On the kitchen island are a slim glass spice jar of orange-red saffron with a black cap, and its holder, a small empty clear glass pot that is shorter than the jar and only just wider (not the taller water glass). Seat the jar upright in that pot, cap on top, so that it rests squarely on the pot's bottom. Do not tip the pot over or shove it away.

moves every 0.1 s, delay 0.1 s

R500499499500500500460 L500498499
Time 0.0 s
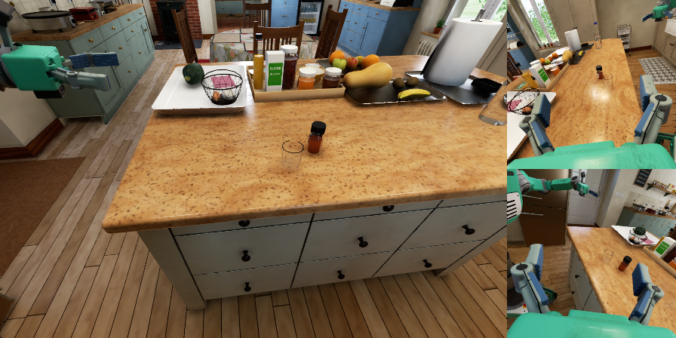C543 R599532303407516533533498594116e659511201 L440531350594513533533499406116e346547264

R496501506499501498460
R489503517497504496460
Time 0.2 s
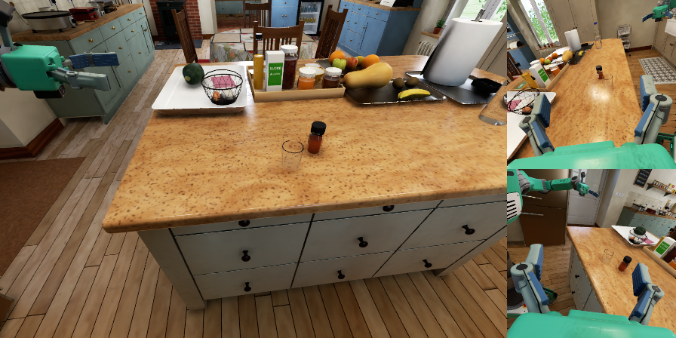C543 R599532303407516533533498594116e659511201 L440530350594513533533499406116e346547264

R481506530494506493500
R476508539492509491500
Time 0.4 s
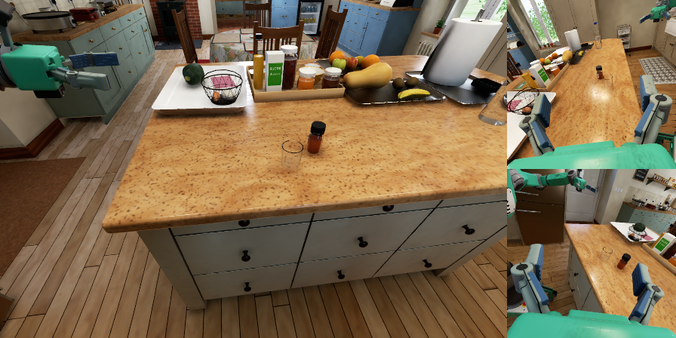C543 R596533308409521535536499593111e658508204 L440530350594513533533499406116e345547264

R473509545491511489471
R472510546490512488500
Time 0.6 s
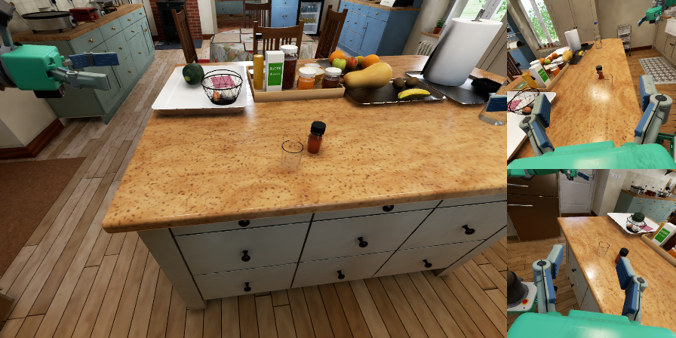C543 R591535316413529539542502591073e655502212 L440530350593513533533499406116e345547264

R472510546489512487500
R473510545489512487500 L500499498
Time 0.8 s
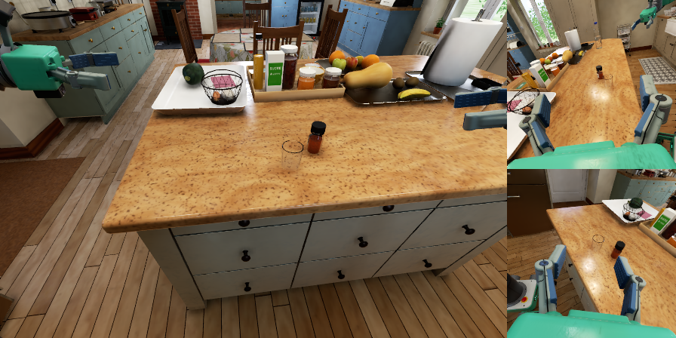C543 R585538326419539543549505587072e649494221 L440530350593513533533499406116e346547264

R473510544490513487500
R474510544490513487500
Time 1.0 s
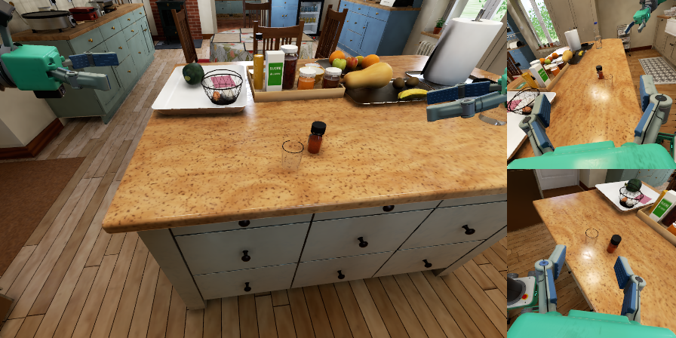C543 R580540336426550546556507582072e641486230 L440531350594513533533499406116e346547264

R475511543490513487500
R475512543489512487500
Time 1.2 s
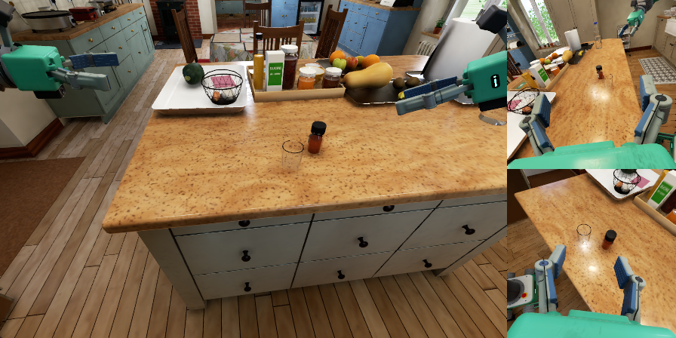C543 R574542345435560547564508577072e630479240 L440531350594513533533499406116e346547264

R476515543489512487500
R476517543490513487500e425499546
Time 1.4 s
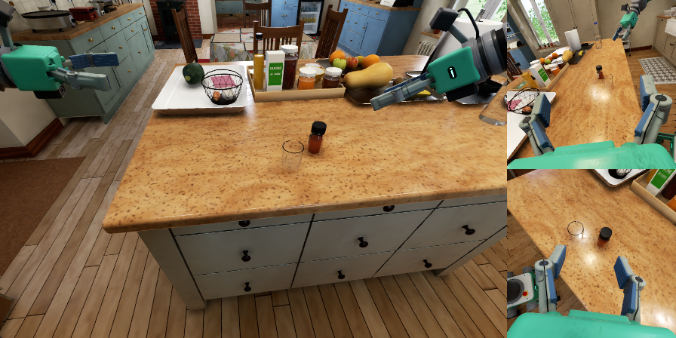C543 R569545354445569547570508571072e616474249 L440531350594513533533499406116e346547264

R477521542490513487500
R477524541490512487500
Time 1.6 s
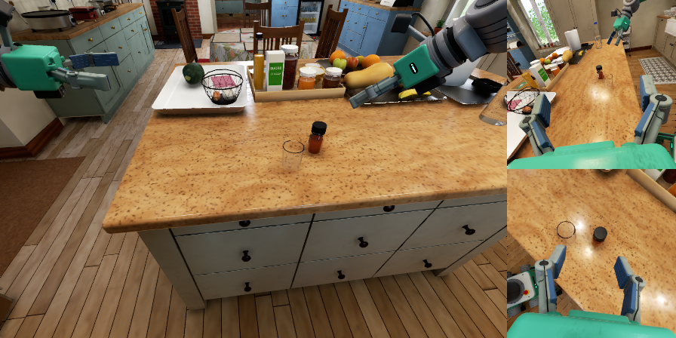C543 R564550363456577546577506564072e601473258 L441531350594513533533499406116e346547264

R479526536491511489500
R483527530493509490500
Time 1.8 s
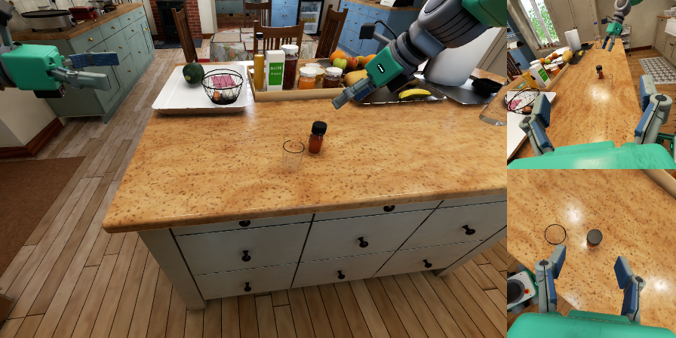C543 R559555371466584542582504558072e587477267 L441531350594513533533499406116e346547264

R489525521496507493500
R493522512498504496500
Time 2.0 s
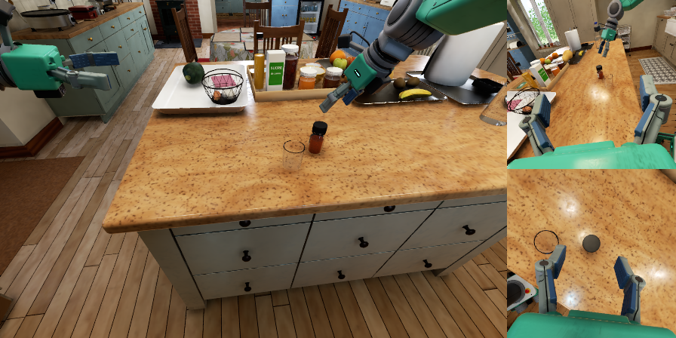C543 R556561377474588540585501553072e576483273 L441531350594513533533499406116e347547263

R498514505
R501506501500501499500
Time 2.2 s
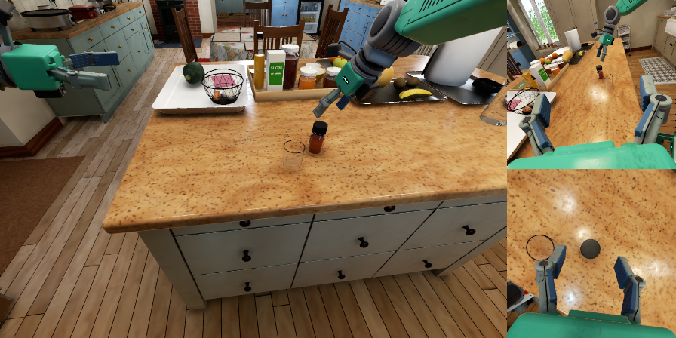C543 R555565379476589539586501551072e572489276 L441531350594513533533499406116e347547263

hold
hold
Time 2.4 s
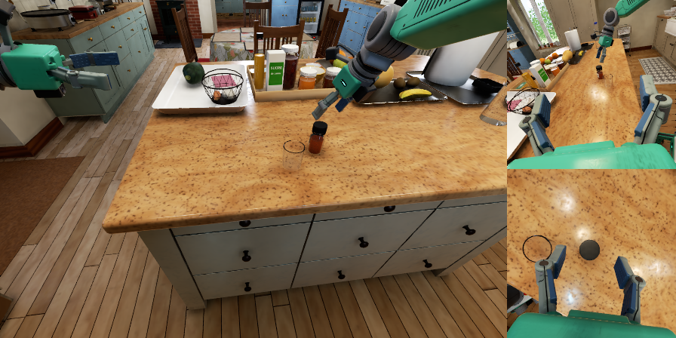C543 R555566380477589539586500551072e571490277 L441530350594513533533499406116e347547263

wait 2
R501498498
R501497497
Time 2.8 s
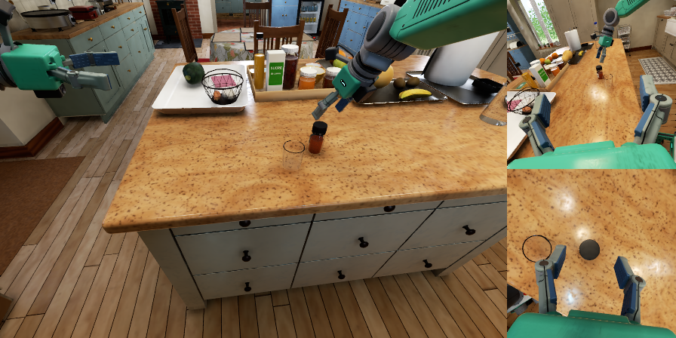C543 R555566380477589539586500550072e571490278 L441530350594513533533499406116e347547263

hold
R501497497
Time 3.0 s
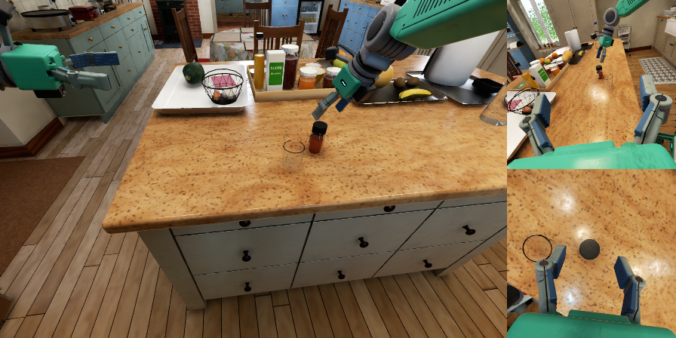C543 R555566380477589539586500551072e571490277 L441531350594513533533499406116e347547263

hold
hold
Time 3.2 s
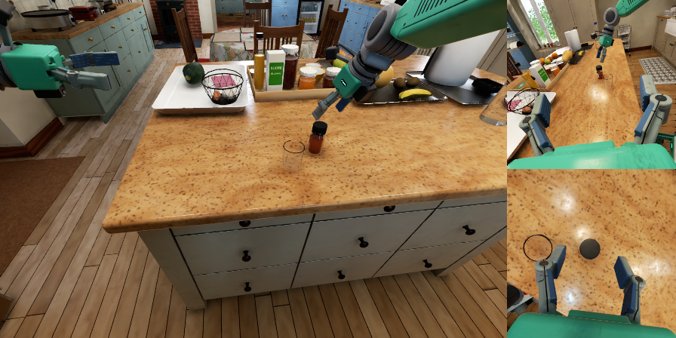C543 R555566379477589539586500550072e571490277 L441530350594513533533499406116e347547263

R499510502
R498522505
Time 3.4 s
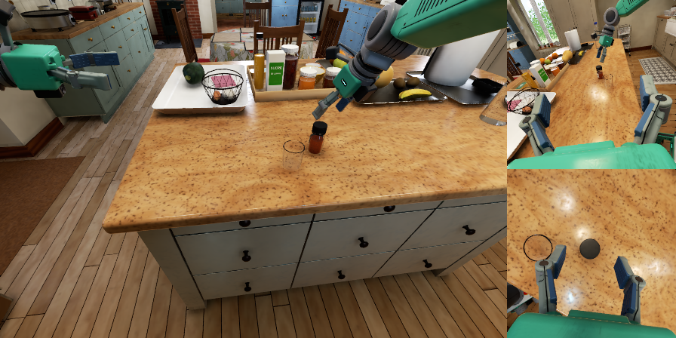C543 R555566379477589539586500550072e571489277 L441530350594513533533499406116e347547263

R496530506500501501500
R497527506
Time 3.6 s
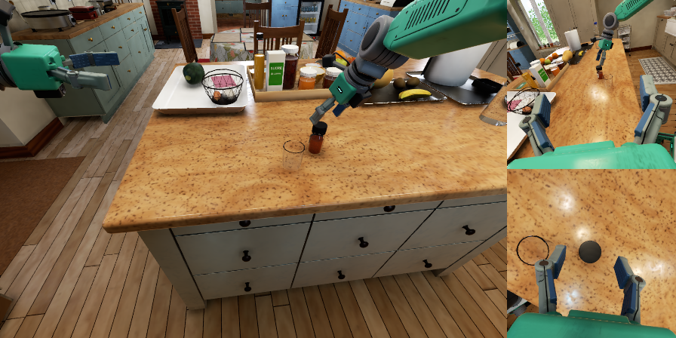C543 R554572381477589539586500551072e570493279 L441530350594513533533499406116e347547264

R497521504
R498515503501500500500
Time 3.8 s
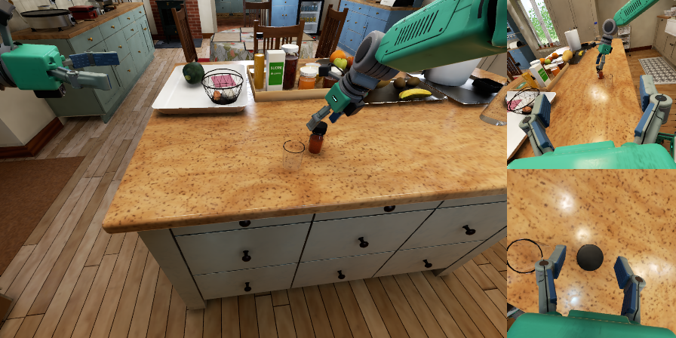C543 R553578382477589539587501550072e570497281 L441531350594513533533499406116e347547263

R499507501
hold
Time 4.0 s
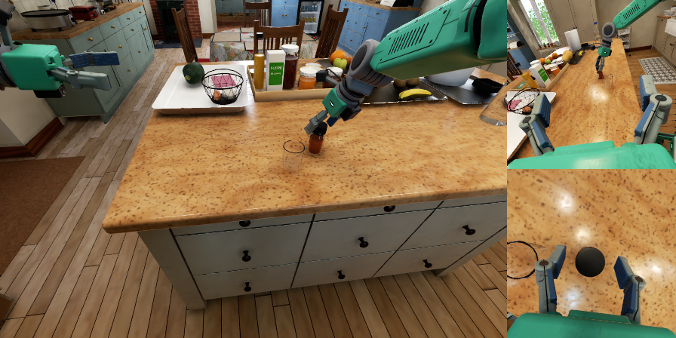C543 R552581383477589539587500550072e570500282 L441530350594513533533499406116e347547263

R501498498
hold
R501499498500500500460
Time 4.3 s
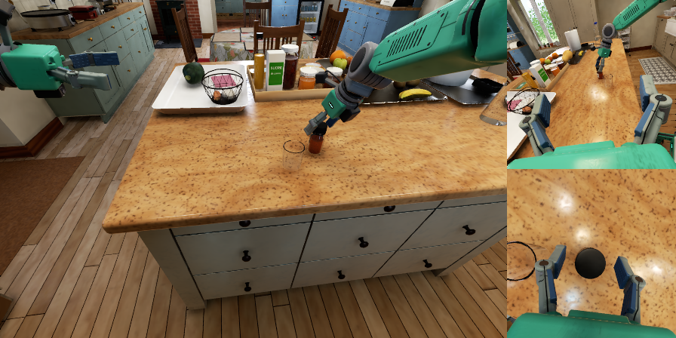C543 R552581384477589540587500550072e570500283 L441530350594513533533499406116e347547263

R501499498500500500460
R501498498500500500460
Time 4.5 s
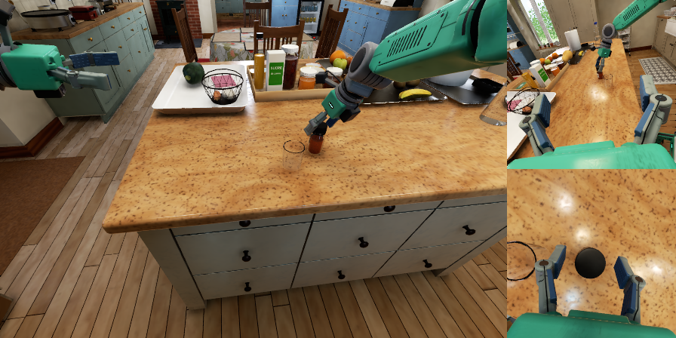C543 R553581383477589540587500550072e570500283 L441530350594513533533499406116e347547263

hold
hold
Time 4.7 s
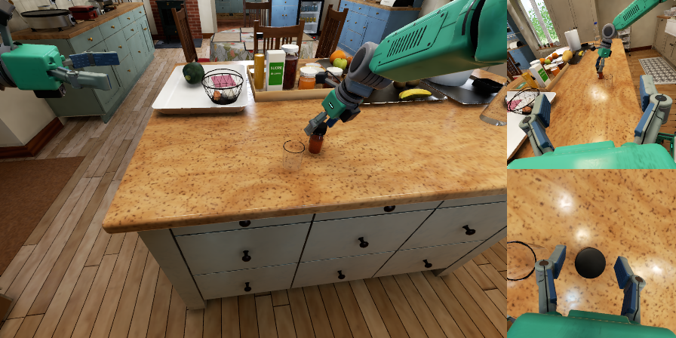C543 R553581383477589540587500550072e570500283 L441530350594513533533499406116e347547263

hold
R501499499500500500460
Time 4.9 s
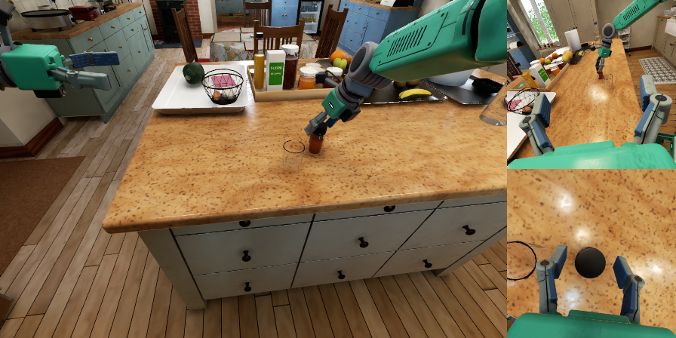C543 R553581383477589540587500550061e570500283 L441530350594513533533499406116e347547263

R501499498500500500478
R501499498
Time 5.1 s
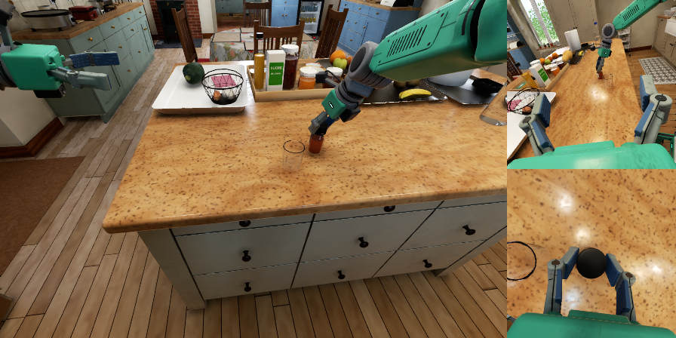C543 R553581384477589539587500550039e570500283 L441530350594513533533499406116e347547263

hold
R500497498
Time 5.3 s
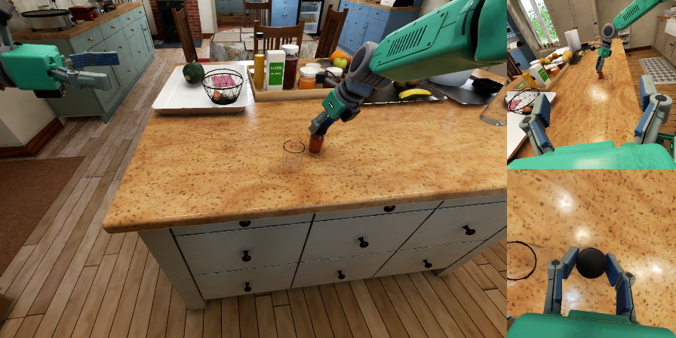C543 R553581383477589540587500550040e570500283 L441530350594513533533499406116e347547263

R500486498
R498473496
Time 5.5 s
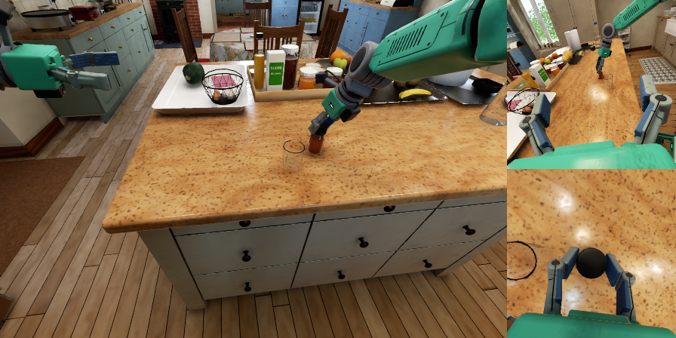C543 R552581383477589539587500550039e570500283 L441531350594513533533499406116e347547263

R494459492501498500500
R487453485500495500500
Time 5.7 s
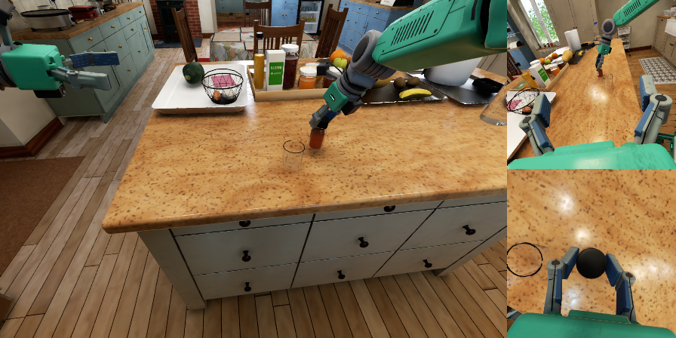C543 R552575383477589539587500550039e569498281 L441531350594513533533499406116e346547263

R478455478500494500500
R470465471500493500500
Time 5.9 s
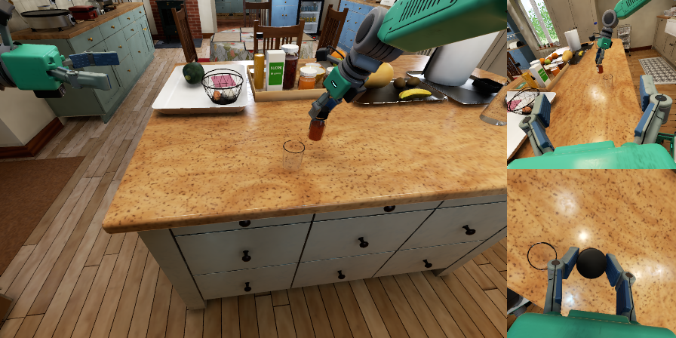C543 R549565380476589539585500553039e568492278 L441530349594513533533499406116e346547263

R467480468500494500500e489475482
R470490470500495500500e494482486
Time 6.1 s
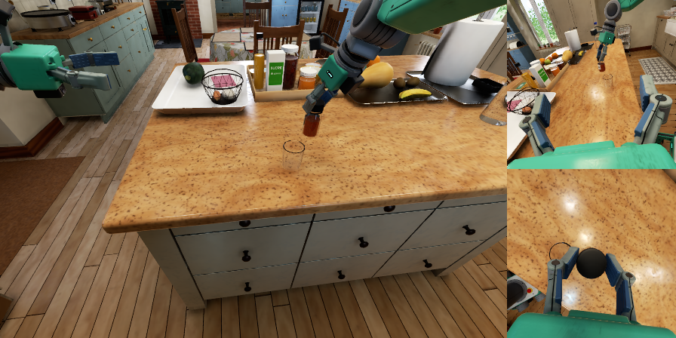C543 R542559374474589538582499557039e565485274 L441530350594513533533499406116e346547263

R477500476e498490492
R484504483499498501500
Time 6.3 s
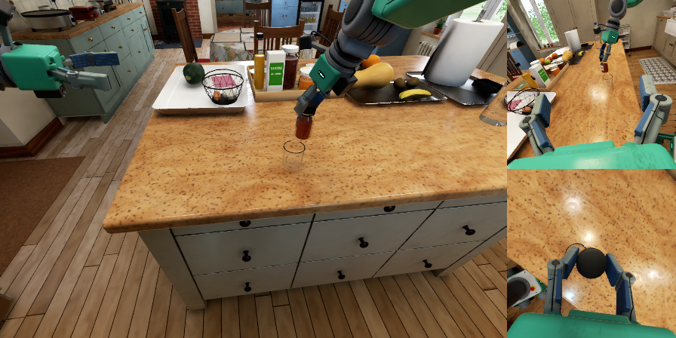C543 R536558368473589537580499560039e564480270 L441531350594513533533499406116e347547264

R491503490
hold
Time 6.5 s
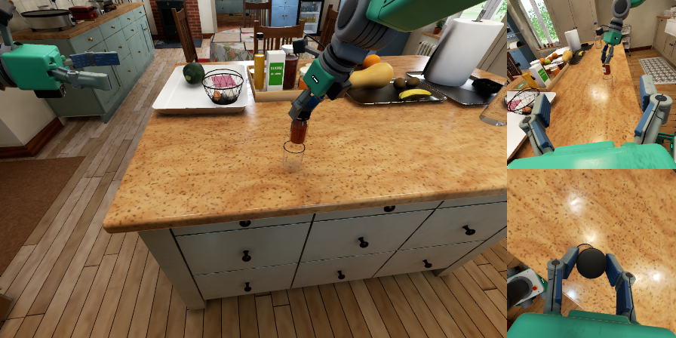C543 R533560366472589536580500560039e564478268 L441531350594513533533499406116e347547264

hold
hold
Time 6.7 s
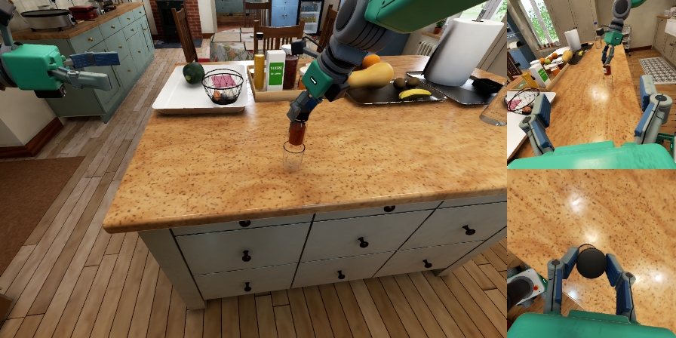C543 R532560365472589536580500560039e564478268 L441531350594513533533499406116e347547264

R500504499501500500500
R499511500501500499500e499509507
R499519499e503512510
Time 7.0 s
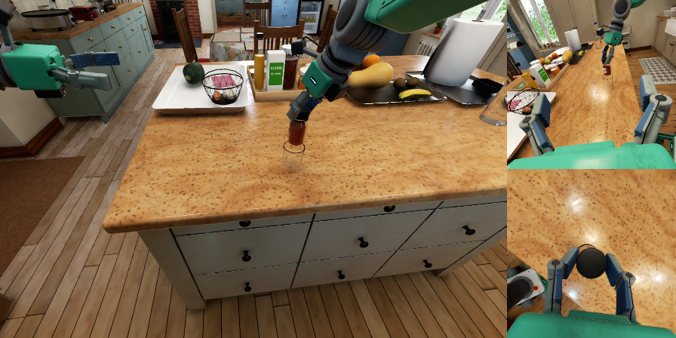C543 R532560366472589537580500560039e564478268 L441531350594513533533499406116e347547264

R500521499
R501522498
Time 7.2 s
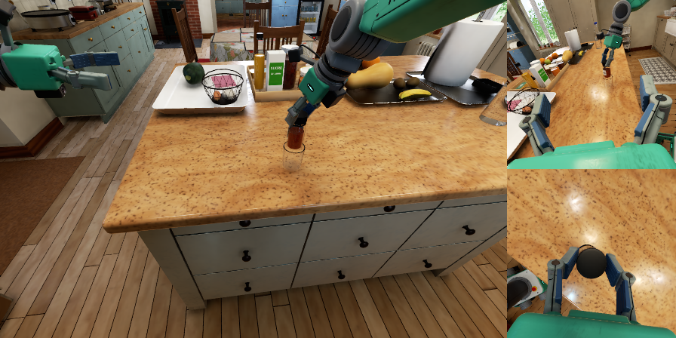C543 R532564366473589537580499560039e565480270 L441531350594513533533499406116e347547264

R501521498
R501519498
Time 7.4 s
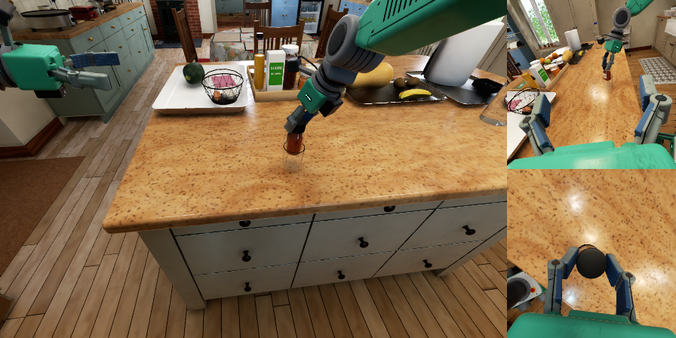C543 R532569366473589537580499560039e565482272 L441531350594513533533499406116e347547263

R501517498
R501513498
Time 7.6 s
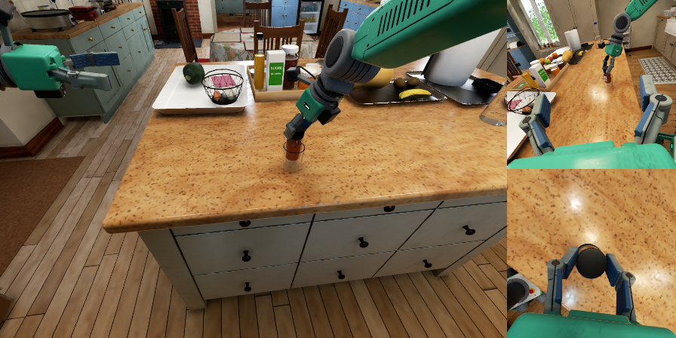C543 R532574366473589537580499560039e566484273 L441531350594513533533499406116e347547264

R501511498
R501508498
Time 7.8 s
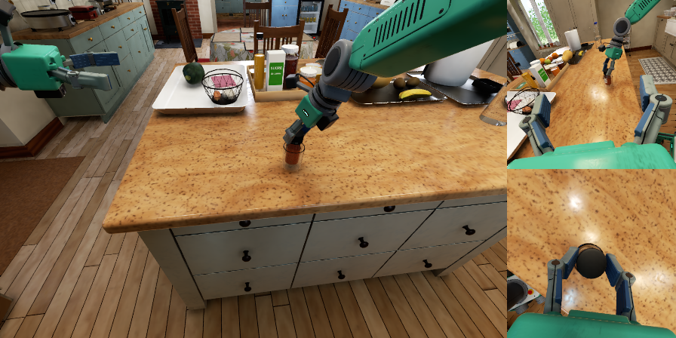C543 R532577366473589537580499561039e566485274 L441531350594513533533499406116e347547263

R501505498
R501502498
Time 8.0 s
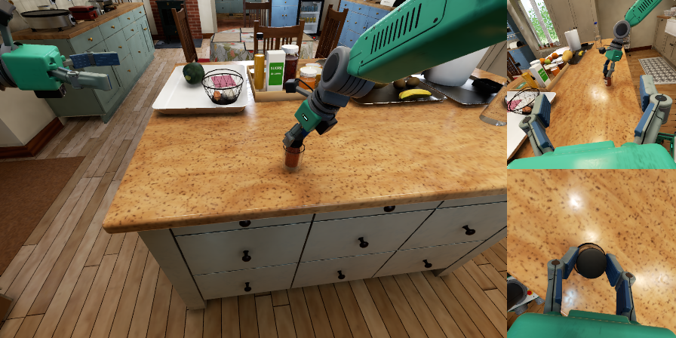C543 R532579366473589537580499560039e566486275 L441531350594513533533499406116e347547263

hold
hold
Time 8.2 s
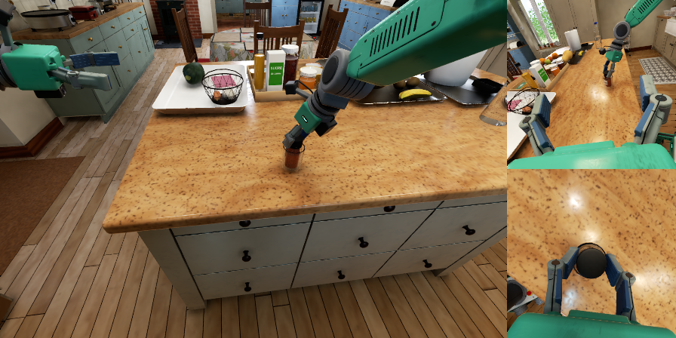C543 R532580366473589537580499560039e566487275 L441531350594513533533499406116e347547263

hold
R501500499500500500540
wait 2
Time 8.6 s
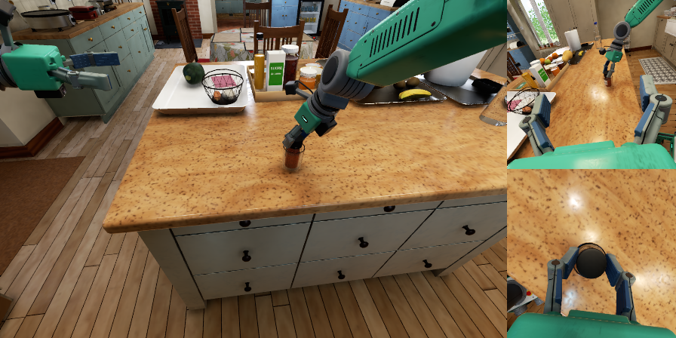C543 R532580366473589537580499560039e566487275 L441531350594513533533499406116e347547264

hold
hold
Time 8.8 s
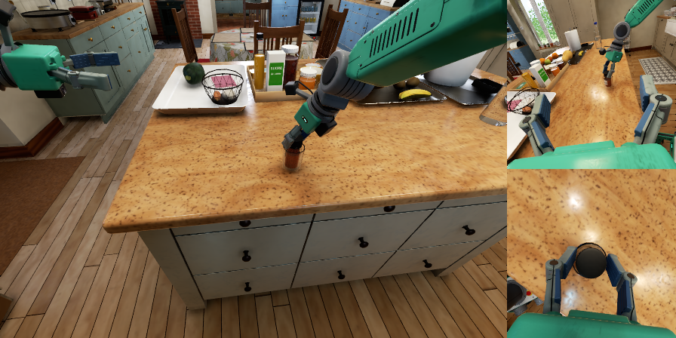C543 R532580366473589537580499560055e566487275 L441531350594513533533499406116e347547264

hold
hold
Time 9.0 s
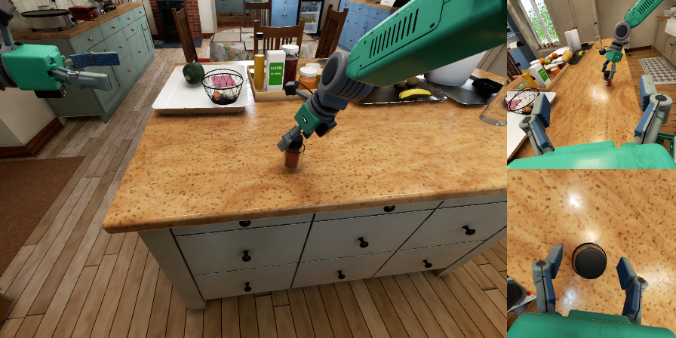C543 R532580366473589537580499560080e566487275 L441531350594513533533499406116e347547263

hold
R502493497
R504484494
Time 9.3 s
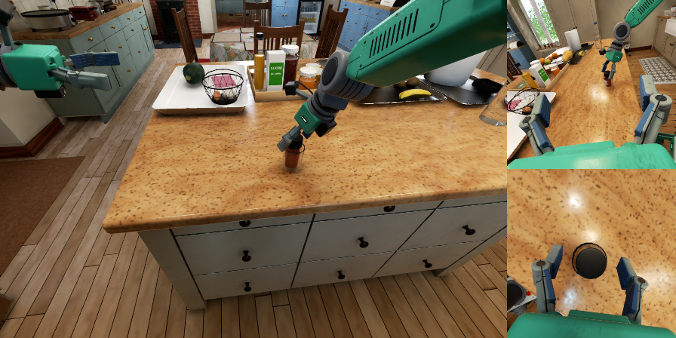C543 R532580366473589537580499560080e566487275 L441531350594513533533499406116e347547264

R507473490
R509464486
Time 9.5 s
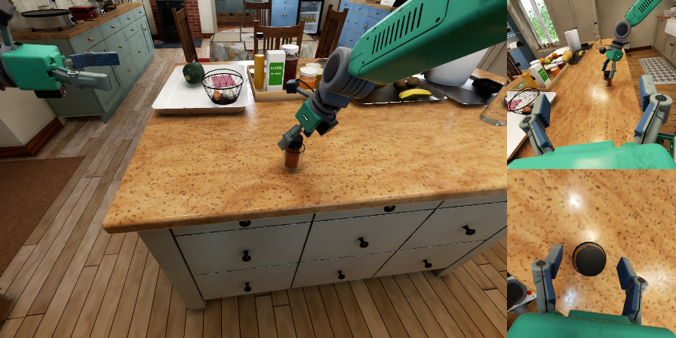C543 R532578365473589537580499560080e566485274 L441531350594513533533499406116e347547263

R511460484
R513458482
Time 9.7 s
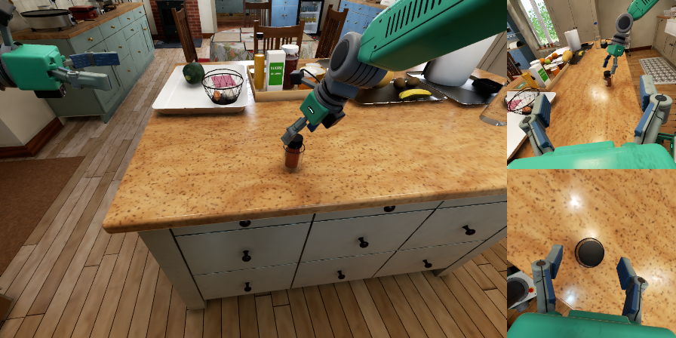C543 R534571363473589537580499560080e567480270 L441531350594513533533499406116e347547263

R513461482e510479481
R512465483e510482482
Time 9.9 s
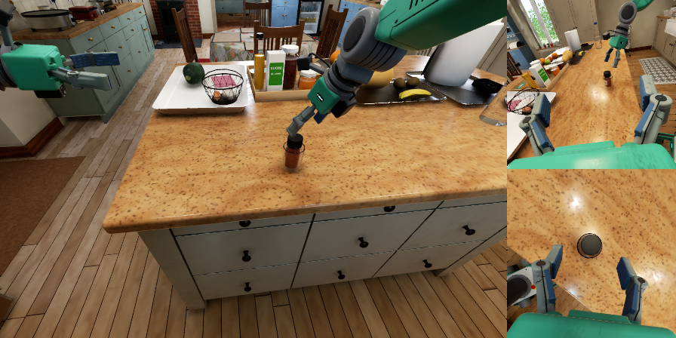C543 R536563359473589537580499560080e568474265 L441531350594513533533499406116e347547264

R511471486e506486485
R509476488
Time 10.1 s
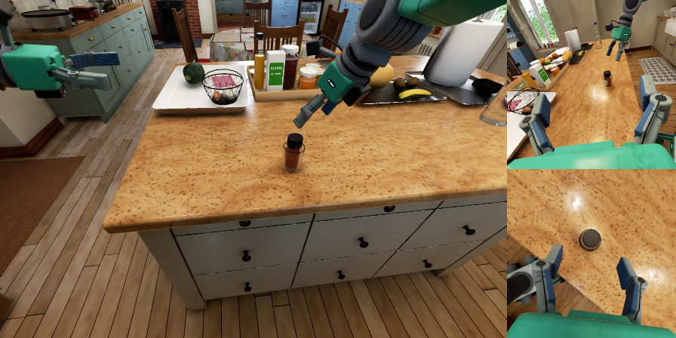C543 R539556356473589538580499560080e571470261 L441531350594513533533499406116e347547264

R506483491
hold
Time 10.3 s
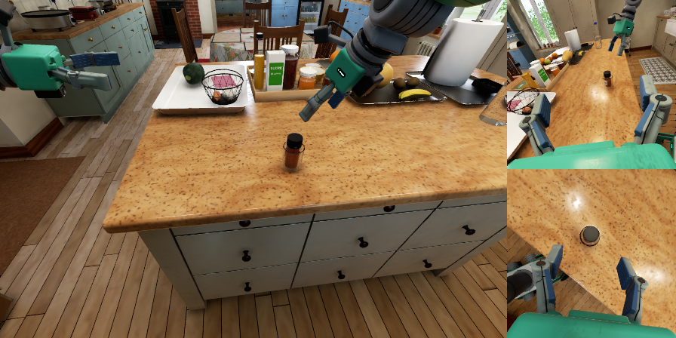C543 R540551354473589537580499560080e572467258 L441531350594513533533499406116e347547264

hold
R501499499
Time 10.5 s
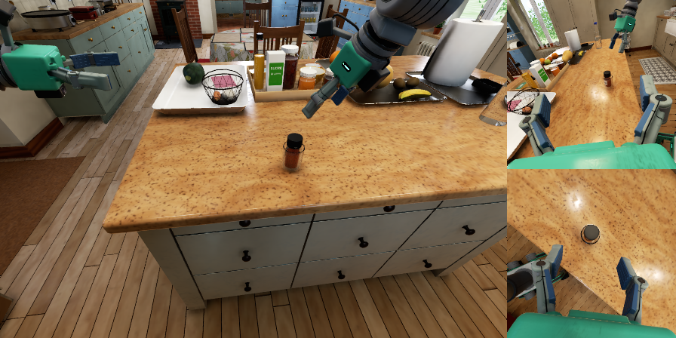C543 R541549353473589537580499560080e573466256 L441531350594513533533499406116e347547264

hold
hold
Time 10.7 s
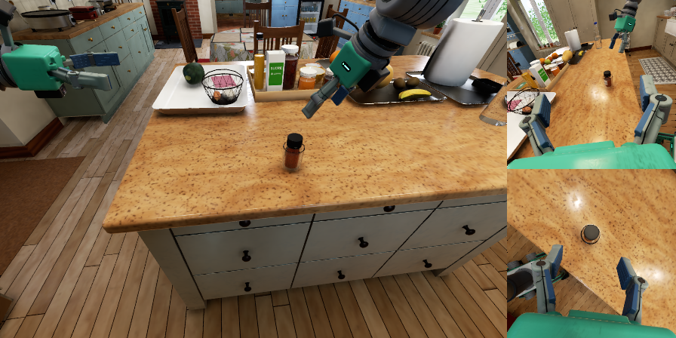C543 R541549353473589537580499560080e573466256 L441531350594513533533499406116e347547264

hold
hold
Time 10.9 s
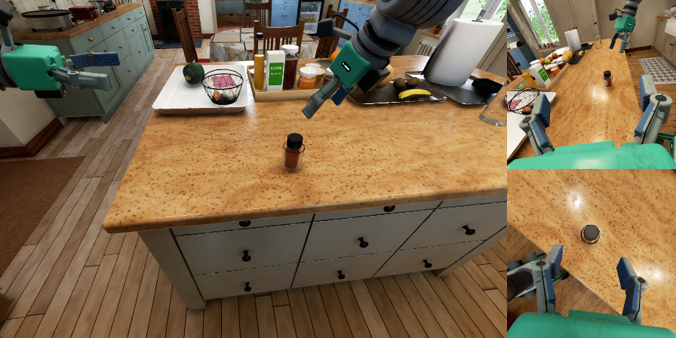C543 R541549353473589537580499560080e573466256 L441531350594513533533499406116e347547264

R501498499
hold
